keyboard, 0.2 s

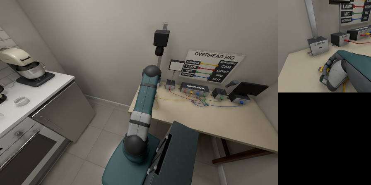R 120 761 723, -37 68 63, 88 4 48, 0, tips 17 40 106, 20 49 107, 7 45 63. Base. Head -59 47. Camera 1629, 0 73 69, 100 0 0

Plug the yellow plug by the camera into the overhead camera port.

-
